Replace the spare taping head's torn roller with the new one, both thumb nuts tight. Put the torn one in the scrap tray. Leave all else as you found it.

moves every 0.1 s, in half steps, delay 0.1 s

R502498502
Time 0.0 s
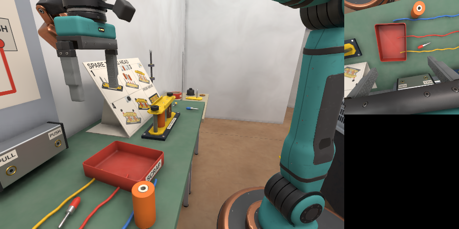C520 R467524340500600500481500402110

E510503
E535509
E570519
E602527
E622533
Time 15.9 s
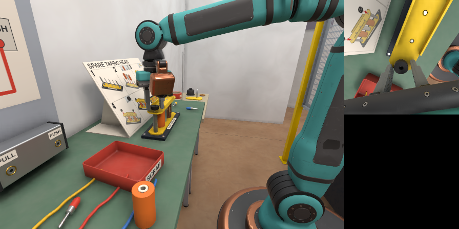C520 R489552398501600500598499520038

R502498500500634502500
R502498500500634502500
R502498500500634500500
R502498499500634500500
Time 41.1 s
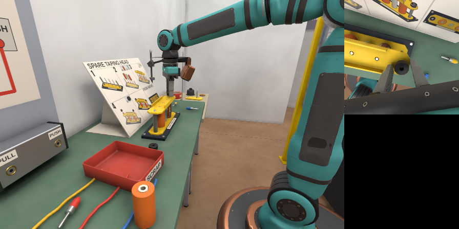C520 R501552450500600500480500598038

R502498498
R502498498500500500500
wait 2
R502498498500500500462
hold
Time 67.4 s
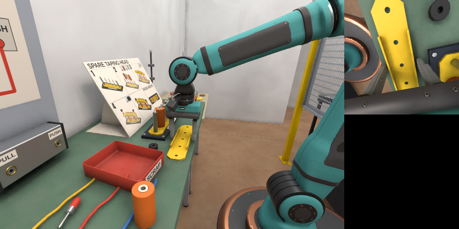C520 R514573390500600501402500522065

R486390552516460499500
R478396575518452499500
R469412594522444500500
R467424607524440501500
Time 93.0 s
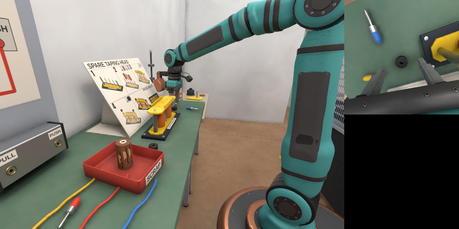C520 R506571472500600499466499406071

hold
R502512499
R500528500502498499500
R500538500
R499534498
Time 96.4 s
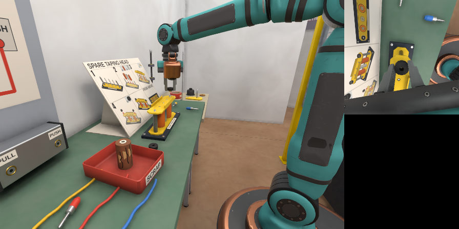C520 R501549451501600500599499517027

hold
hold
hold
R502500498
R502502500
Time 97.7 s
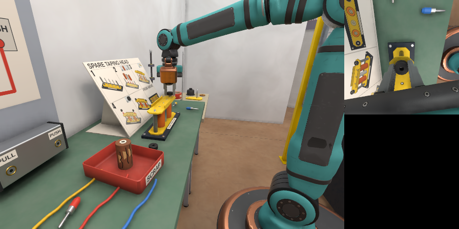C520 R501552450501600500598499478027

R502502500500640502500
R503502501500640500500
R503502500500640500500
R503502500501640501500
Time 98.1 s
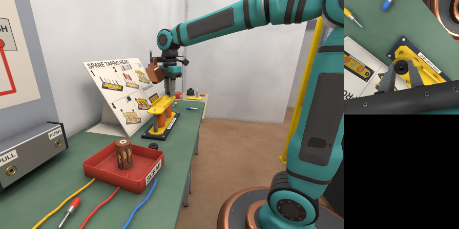C520 R501552450501600500549499413027

R503502499502640501500
R504502499502638501500
R504502500500640500500
R504502500500640500500
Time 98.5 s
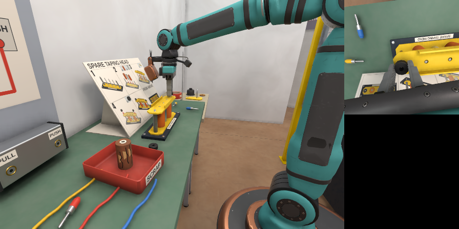C520 R501552451500600499469499405027

R504502499502640499500
R503502498502640499500
R504502499501640499500
R504502498500640500500
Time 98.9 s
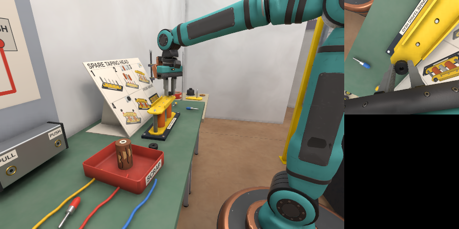C520 R501552451500600500414499450027

R503502499500638500500
R502502498500638498500
R504502498500640498500
R504502499500640498500
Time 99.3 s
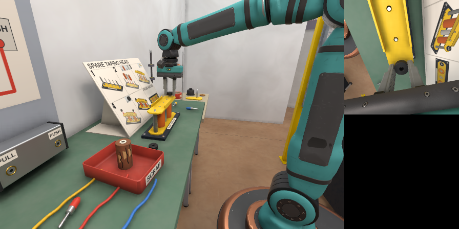C520 R501552451500600500408500539027

R504502498500640500500
R502502499499640498500
R501502499499640499500
R503502499500632500500
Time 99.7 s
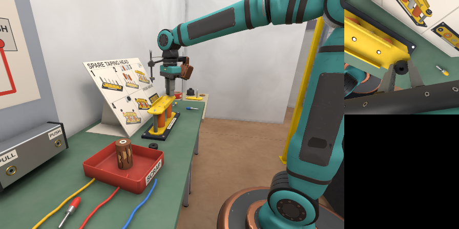C520 R501552451500600500458500591027

R503502499500594500500
hold
hold
hold
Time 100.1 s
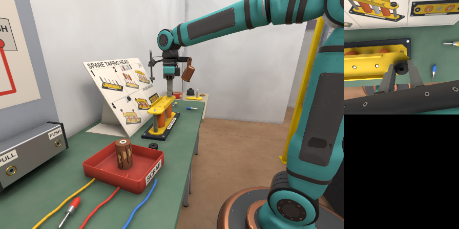C520 R501552451500600500508500600027

hold
R502502500500502500511
hold
hold
hold
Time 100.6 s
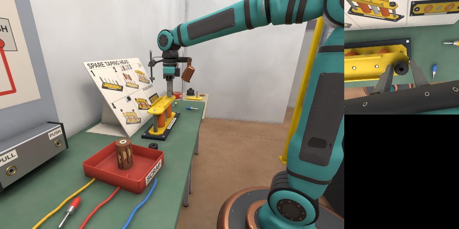C520 R501553451500600500508500600038

R502496498500476500500
R502496498500432500500
R502496498500392500500
R502498498500372500500
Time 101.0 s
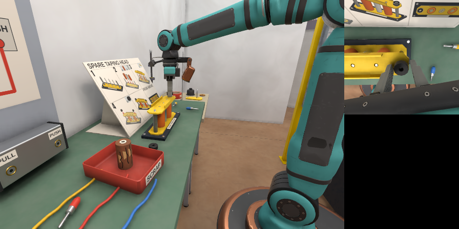C520 R501552451500600500486500599038

R500498498500368500500
R501498498500366500500
R501496498500366500500
R501496499501366501500
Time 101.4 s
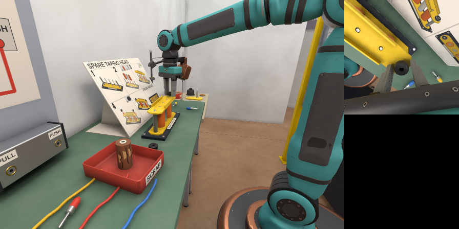C520 R501552451500600500420500560038

R502496499501366502500
R501498497501366502500
R502498498500366500500
R502498498500366500500
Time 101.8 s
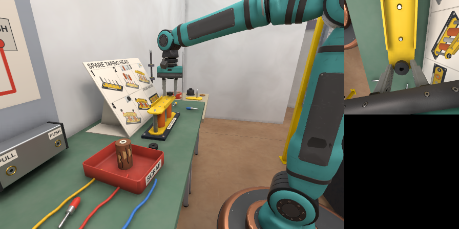C520 R501552451500600500401500483038

R502496499500366500500
R503496499502368501500
R501496498502368501500
R502498499500366500500
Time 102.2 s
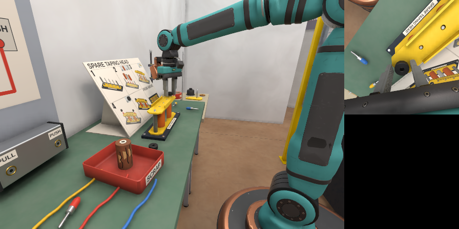C520 R501552451500600500436500423038

R502498499500366500500
R502498499500366500500
R502498498500366500500
R502496498500366500500
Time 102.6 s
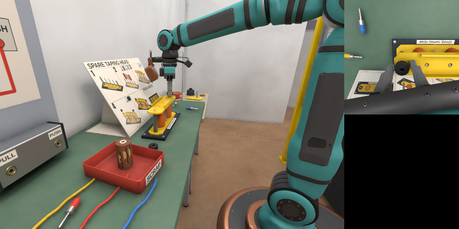C520 R501552451500600500511500401038

R501498498498366499500
R501496498498366499500
R501498498500366500500
R502498499500368500500
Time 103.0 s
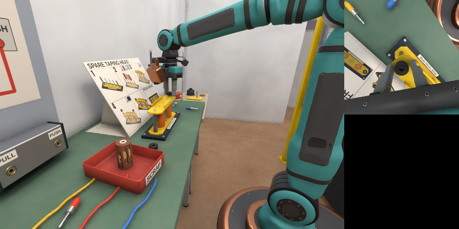C520 R501552451500600500585500447038

R502498499500368500500
R502498499500366500500
R502496498500390500500
R502496498500432500500
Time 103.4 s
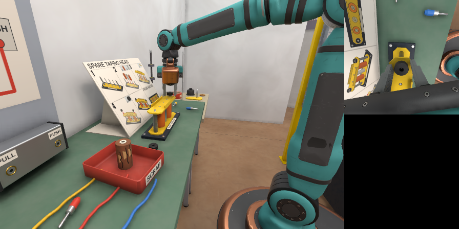C520 R501552451500600500599500515038

hold
hold
hold
hold
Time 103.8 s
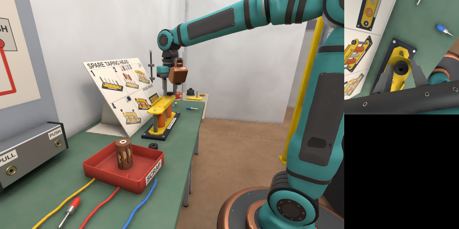C520 R501552451500600500590500543038

R501498498500500500462
hold
hold
hold
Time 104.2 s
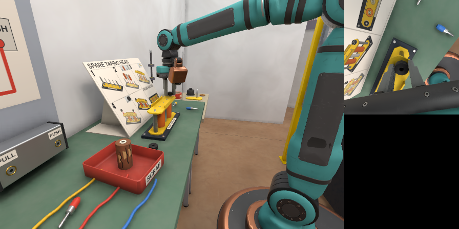C520 R501552451500600500590500543028

R503498499500526500500
R503498499500568500500
R503498499500608500500
R503498499500628500500
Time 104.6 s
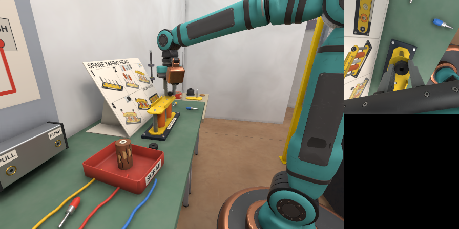C520 R501552451500600500599500513028

R502498498500634500500
R502498498500634500500
R503498497500634500500
R504498498500634500500
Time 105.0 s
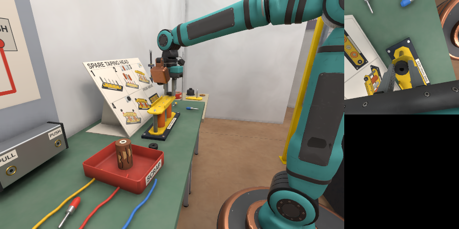C520 R501552451500600500578500438028

R503498498500634500500
R503498497500634500500
R503498499500634500500
R502498499500634500500
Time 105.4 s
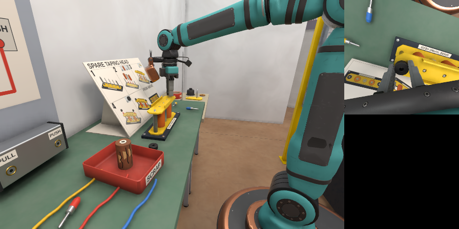C520 R501552451500600500509500400028

R502498498500634500500
R502498498500634500500
R501498497500634500500
R503498498500634500500
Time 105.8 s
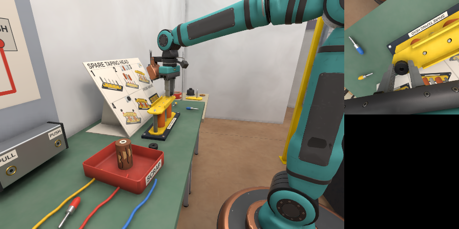C520 R501552450500600500434500425028

R503498497500634500500
R502498497500634500500
R504498497500634500500
R502498499500634500500
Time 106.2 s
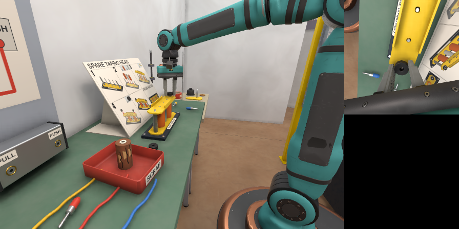C520 R501552450500600500400500495028

R502498498500634500500
R502498498500634500500
R503498497500632500500
R503498498500632500500
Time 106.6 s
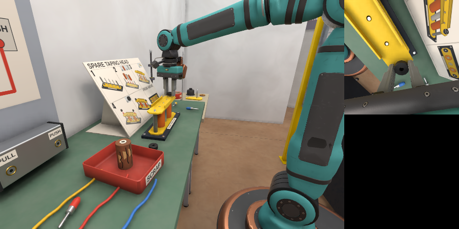C520 R501552450500600500427500569028

R503498497500634500500
R502498497500634500500
R503498497500610500500
R503498497500566500500
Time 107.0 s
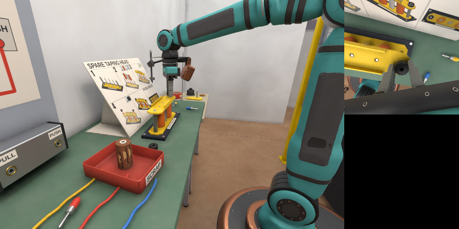C520 R501552450500600500488500599028

R502498496500528500500
hold
hold
hold
